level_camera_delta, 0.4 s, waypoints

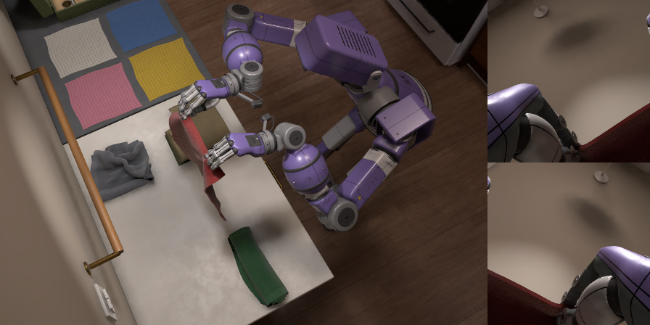R -160 1130 692, -74 44 -51, -39 -90 -20, 0, tips 16 42 124, 21 53 126, 3 49 126, -12 47 121. L -91 1130 562, -84 43 -32, 39 90 20, 0, tips 15 -43 124, 22 -50 125, 3 -48 125, -13 -47 122. Base. Camera 2415, 0 90 44, 100 0 0

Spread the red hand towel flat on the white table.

R447511473501501497500t506538477i498474487m502484491r500500500 L445511473501501498500t506462477i495526486m502511493r500500500 B500500500
